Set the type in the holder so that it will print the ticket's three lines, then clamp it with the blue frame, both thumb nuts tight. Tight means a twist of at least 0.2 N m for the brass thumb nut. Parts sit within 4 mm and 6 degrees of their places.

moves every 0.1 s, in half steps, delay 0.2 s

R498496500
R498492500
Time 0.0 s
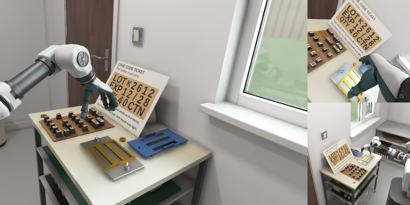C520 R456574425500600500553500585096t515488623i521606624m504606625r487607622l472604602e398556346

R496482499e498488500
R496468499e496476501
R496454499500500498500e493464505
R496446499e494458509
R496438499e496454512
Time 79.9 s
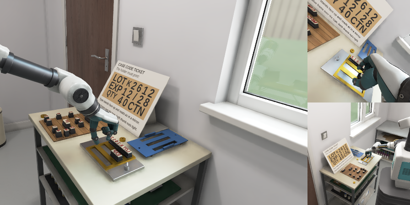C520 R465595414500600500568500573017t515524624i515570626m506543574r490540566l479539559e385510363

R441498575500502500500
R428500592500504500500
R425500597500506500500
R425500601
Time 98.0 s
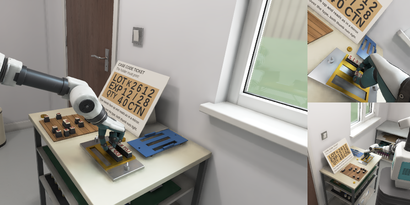C520 R471603417500600500575500566010t515529624i515563626m506545563r490543556l478542551e384522378

R437462528i500502500m500498507r500497504
R408478542m500498506r500497504l500500505
R395488549m500501504r500499504
R392498553m500500502r500501503
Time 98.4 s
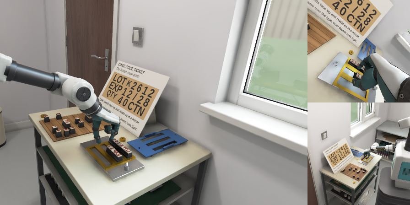C520 R464597420500600500575500567021t515522624i515572625m506544569r490541561l479539555e382518368

R394500551m500500502r500500502l500500502
R394502551r500500502
R395500549m500500502
R395500549l501500500
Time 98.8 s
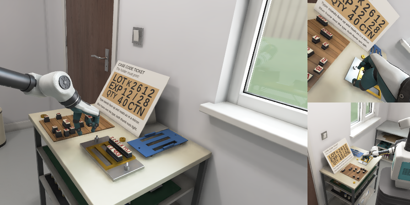C520 R444597429501600500575500566021t515522624i515572625m507543573r490540565l478539559e376518358

R395500549
R399500548
R405500547
R422502540500500502500
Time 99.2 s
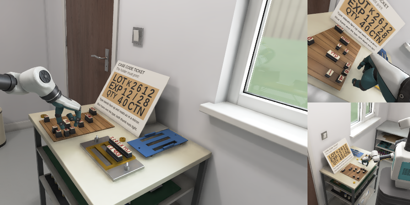C520 R424597439501600500575500566021t515522624i515572625m507543574r490540566l479539559e366526356

R438504532
R460510522
R478512513
R491510507
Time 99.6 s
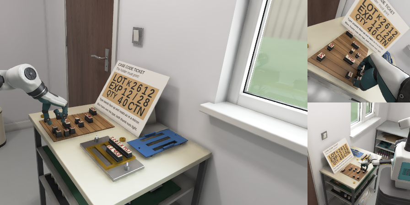C520 R410598445500600500575500566021t515522624i515572625m507543574r490540566l479539559e353536360

hold
hold
hold
R500514500t499506500i500494500
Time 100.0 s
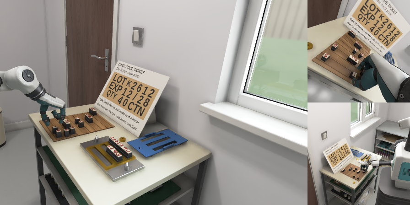C520 R408600446500600500575500566021t515522624i515572625m507543574r490540566l479539559e349539362

R500530500t500512500i501488500
R500530500500502498500t500512500i501488500
R500516502t500504499i500495499
R500504502t500502500i500499500
Rt500503499i501494499m500500499
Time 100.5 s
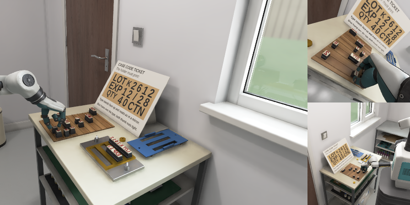C520 R408604446500600500575500566007t515531625i516562626m507544574r490540566l479539559e347541364

Rt501509497i502489497m500500497r500500497l500500498
Rt501514496i502484495
Rt501513496m500500497r500500497l501500497
Rt501513496m500500497r500500497
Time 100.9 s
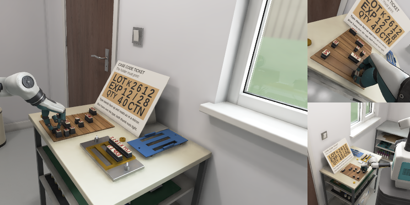C520 R409605446501600500575499566005t515533624i516561626m507544573r490540566l479539559e346541365

Rt501513496m500500497r500500497l501500498
R498490502m500500497r500500497l500500498
R500476502m500500497r500500497l500500498
R511456496
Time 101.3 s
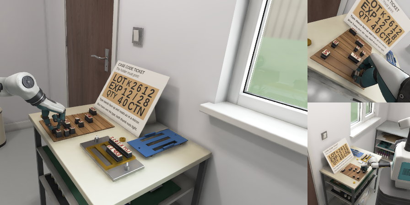C520 R409605446501600500575499566004t515533624i516560625m507544569r490540562l479539556e346541365

R530440489m500500497r500501497l500501498
R557446477
R581466467m500500497l500501498
R598486459
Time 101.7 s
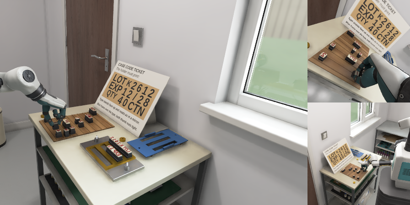C520 R411598445501600500576499566004t515533624i516560625m507544566r491540559l479540554e352537361

R604494458m500501498r499501499l500501499
R606494457500498500500
R604492456
R604492456r500502499l500501499
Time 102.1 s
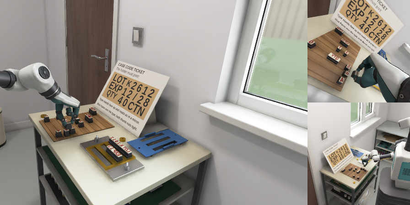C520 R428594438500600500575500566004t515533624i516560625m507544563r490541557l479541552e368523356

R604494456
R603494456
R598496457
R583504463
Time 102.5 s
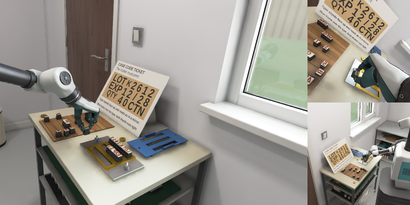C520 R449594429500600500575500566005t515533624i516560625m507545563r490543556l478542551e378515359

R559520471
R533530483
R513528492
R500518498
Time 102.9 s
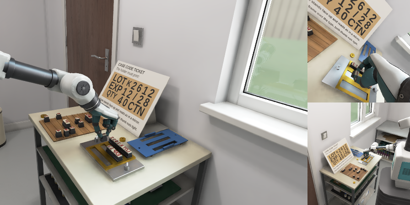C520 R465595421500600501575500566005t515533624i516560625m507545563r490543556l478542551e383517367

hold
hold
R498496500
hold
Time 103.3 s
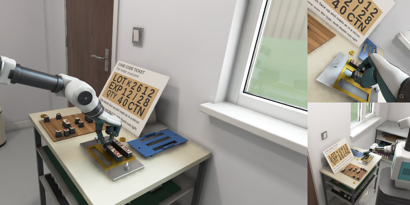C520 R467600420500600500575500566005t515533624i516560625m507545563r490543556l478542551e382521372

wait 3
R496494501
R494494501
hold
hold
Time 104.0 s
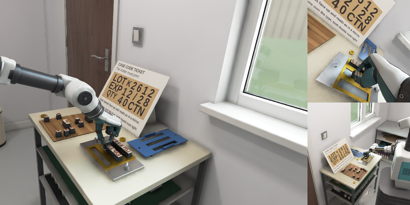C520 R468600420500600500575500566005t515533624i516560625m507545563r490543556l478542551e382521372

hold
hold
R502498500
R504500499
R504504499
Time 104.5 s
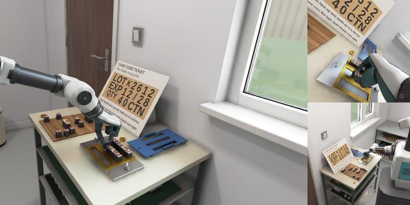C520 R467600420500600500575500566005t515533624i516560625m507545563r490543556l478542551e382521372

R502506498
R500508502
R496508501
R496508501
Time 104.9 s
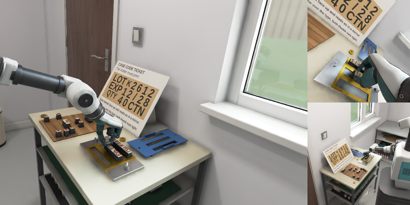C520 R469602420500600500575500566005t515533624i516560625m507545563r490543556l478542551e382521374

R496510497
R498496502
R495496503
R495498503
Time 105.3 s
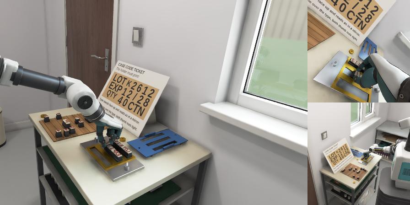C520 R469602420501600501575499566005t515532624i516558625m507545563r490543556l478542551e382522376

hold
hold
hold
hold
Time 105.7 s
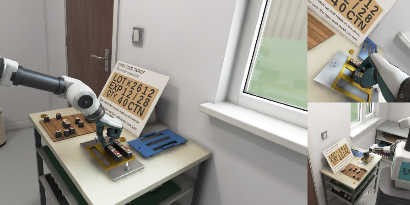C520 R469602420500600500575500566005t515532624i516559625m507545563r490543556l478542551e382522375

R493502503
R494508501
R494510501
R496512499
Rt503515496i502489496
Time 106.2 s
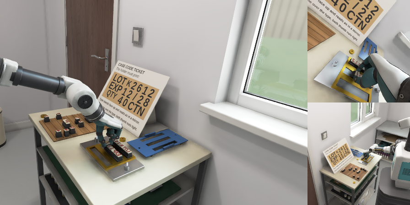C520 R468602420501600500575499566005t515532624i516558625m507545563r490543556l478542551e382522375

R498510500498500502500
R499498504500500500500
Rt502516495i501492497
hold
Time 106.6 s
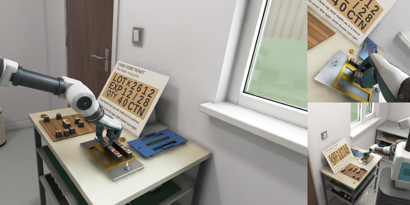C520 R469603420501600500575499567006t515530625i516557624m507545563r490543556l478542551e382523376

hold
R496498501
hold
R498496502
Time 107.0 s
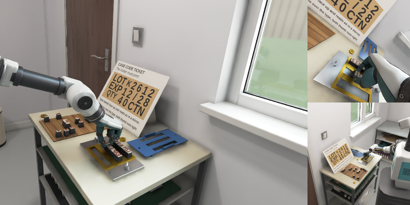C520 R469603420501600501575499566006t516531624i516558625m507545563r490543556l478542551e382523376

R495490503t502515495i502489496
R493488503
R493484503
hold
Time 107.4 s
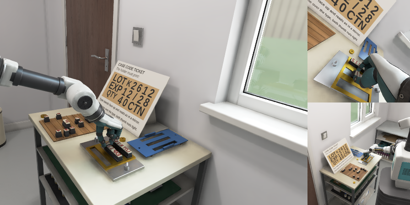C520 R469602420501600501575499566005t516532624i516559625m507545563r490543556l478542551e382522375

R496490501
hold
hold
hold
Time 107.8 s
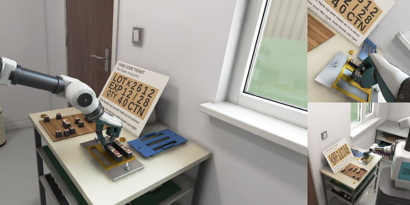C520 R468601420501600501575499566005t516533624i516560625m507545563r490543556l478542551e382521373

hold
R498498500498500502500
R498502498
R496506499
R496508499
R496508501
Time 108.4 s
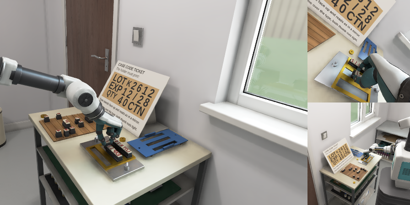C520 R468601420500600500575500566005t516533624i516560625m507545563r490543556l478542551e382522374

R498506500
R498506500t501513496i502487496
R500504500
hold
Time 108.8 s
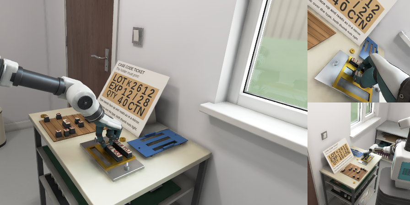C520 R468603419500600500575500567005t516533624i516560625m507545563r490543556l478542551e382523376

R496498499
hold
hold
Rt500510497i501490497
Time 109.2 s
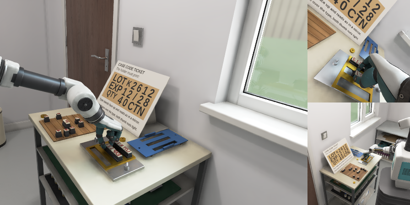C520 R468604419500600500575500567005t516533624i516560625m507545563r490543556l478542551e382523377

R496496499t500504499i500497499
R498494500t500499500i500501500
R498490500t500497500i500503500
R498478502t500495500i500505500
R491464505t500489500i500511499m500498503r500498504l500498503
R466456519t499492501i499509500m500497505r500499503l501497505
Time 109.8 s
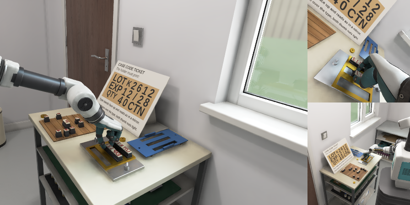C520 R469604419500600500575500566008t516531624i516562626m507545563r490543556l478542551e382523376

R437462536m499499509r500498507l501498506
R412476554i500501500r500499504
R401488561m500501506l500500504
R396496566m500500502r500500502l500500502
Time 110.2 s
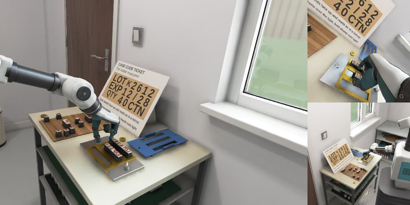C520 R464597422500600499575500566020t515522624i515572625m507542568r490542560l479539555e381519367

R396500564m500500502r500500502l500500502
R398500564r500500502
R398500564r500500502
R400500565
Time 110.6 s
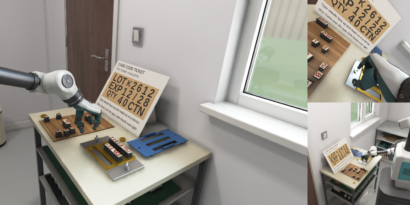C520 R445596434500600499575500566021t515522625i515571625m506543573r490541564l478539559e374522362

R398500564r500499501
R400500565
R398500564
R400500565
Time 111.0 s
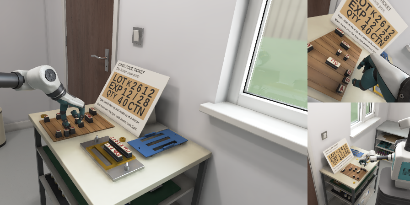C520 R426597446500600500575500566021t515522625i515571625m506543574r490541566l478540559e362534365

R400500563
R402500563
R407500558
R421502550
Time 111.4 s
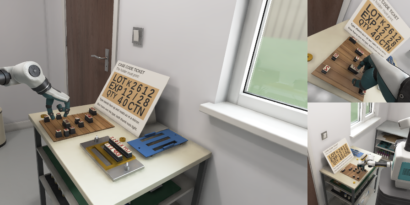C520 R407597458500600500575500566021t515522625i515572625m506543574r490540566l478540559e344546375

R437504540
R459508528
R479512515
R493510505
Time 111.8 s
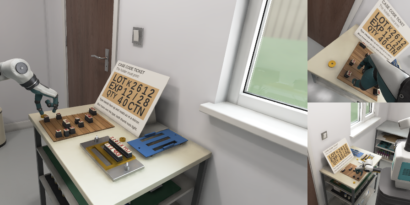C520 R391598468500600500575500566021t515522625i515572625m506543574r490540566l478540559e326552387

hold
hold
hold
hold
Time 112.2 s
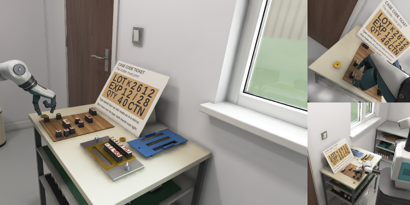C520 R389600469500600500575500566021t515522625i515572625m506543574r490540566l478540559e322553390

hold
R500500502
hold
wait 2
R500514500t500507500i500496501
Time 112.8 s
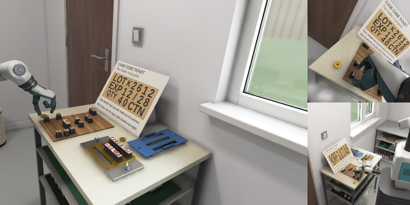C520 R389600470500600500575500566021t515522625i515572625m506543574r490540566l478540559e322553390

R502530500500502500500t500513500i500490501
R502530500i500489500
R502516502t500504499i500495499
Rt501509497i501491497m500500498r500501499l501500499
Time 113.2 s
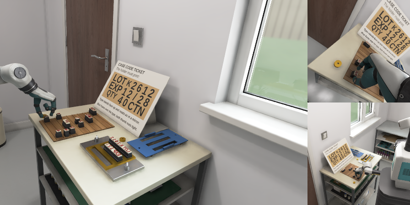C520 R389604469500600500575501566010t515530625i515566626m506543574r490540566l478540559e323553390

Rt501514496i502487496m500500497r500500497l501500497
Rt501515496i502486496
Rm500500497r500500497
Rm500500497r500500497l500500498
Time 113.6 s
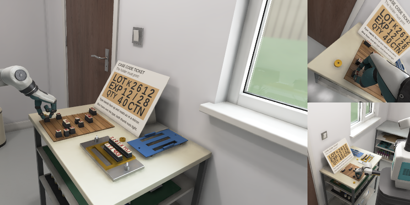C520 R389605469500600500575500566003t515534624i516561625m506543572r490540564l479540557e323553390

Rm500500497l500500498
Rm500500497r500500497l500500498
R498490502m500500497r500500497l500501498
R498476502
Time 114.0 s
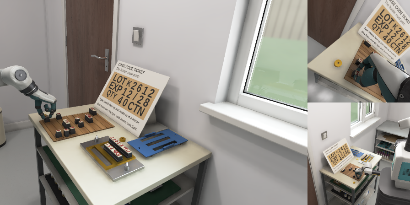C520 R389605469500600500575500566003t515534624i516561625m506543569r490540561l479540555e323553390

R509456495t502514495m500500497r500501498l500501498
R529440483
R554446466
R579468452500500500500m500501498r499501499l500501498
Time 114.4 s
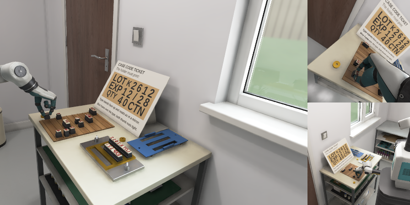C520 R390600469500600500575500566003t515534624i516561625m506544565r490540558l478541553e323553389

R594488445
R601494442
R599496441r500501499
R599494441
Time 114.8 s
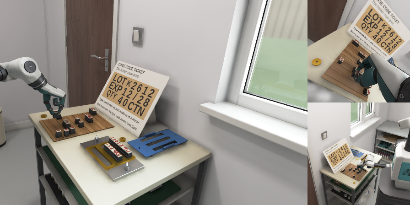C520 R406594460500600500575500566004t515534624i516561625m507545563r490541557l478542551e341548378

R597494443
R597494443
R599496439
R601496440500498498500
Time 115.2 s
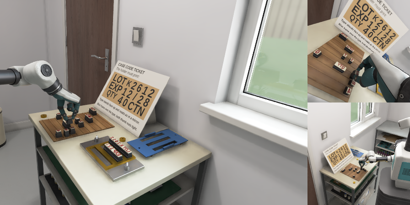C520 R425594448500600500575500566004t515534624i516561625m507545563r490542556l478542550e361535366

R601494442
R599494441
R597494441
R592496444
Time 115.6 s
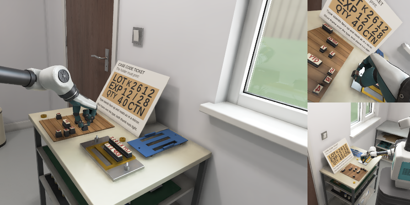C520 R444594436500600500575500567004t515534624i516561625m507545563r490542556l478542550e374523362

R579504452
R561520463
R534530477
R514530488
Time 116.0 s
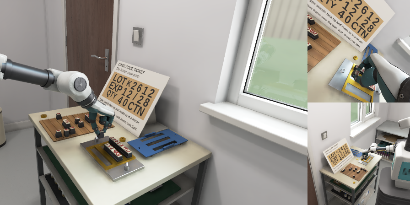C520 R462595426500600500575500567004t515534624i516561625m507545563r490542556l478542550e381518365

R501518496
hold
hold
R498496502
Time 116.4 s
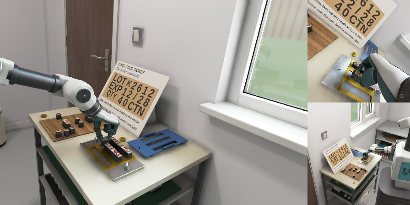C520 R465600423500600500575500567004t515534624i516561625m507545563r490542556l478542550e381522371

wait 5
R496494501
hold
hold
hold
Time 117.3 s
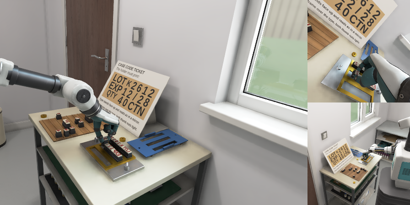C520 R465600423500600500575500567004t515534624i516561625m507545563r490542556l478542550e381522372

R496496499
R498498498
R501502494500500502500
R501504496
R498506498
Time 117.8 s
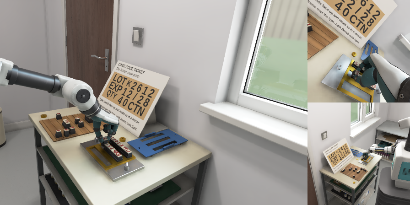C520 R465600423500600500575500567004t515534624i516561625m507545563r490542556l478542550e381522371

R496508501
R498508500
R498506500
R500504500
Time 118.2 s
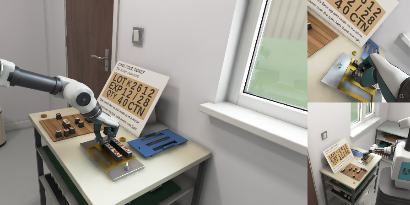C520 R465602422499600500575500567004t515535624i516561625m507545563r490542556l478542550e381523373

hold
R498498500
hold
hold
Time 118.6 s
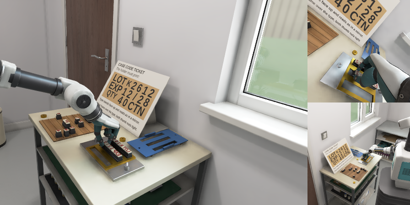C520 R466604422499600500575500567004t515534624i516561625m507545563r490542556l478542550e381524375

hold
Rt500507498i501492498
R498494500t500501500i500499500
Rt500498500i500502500
R496490501t500496500i500504500
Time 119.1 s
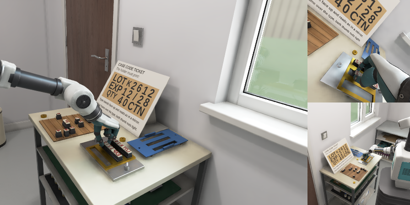C520 R466604422499600500575500567004t515534624i516561625m507545563r490542556l478542550e381524374

R496476501t500490500i500509500m500500502r500499502l500499501
R491462505500502500500t500490500i500509500m500500504r500499504l500499503
R476462510498514500500i500506500m500500506l501498506
R458474519500526500500m500500506r500499506l500499504
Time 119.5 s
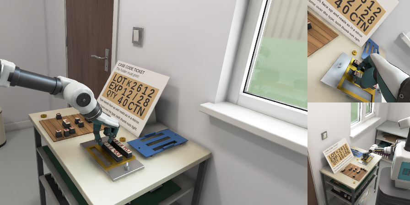C520 R465601422499600500575500567014t515527624i515568626m507545564r490541557l478541551e381523373

R447480526500536500500m500500506
R443488527500546500500m500499505r500499504l500500502
R438494530500558500500
R438498530500566500500r500500502
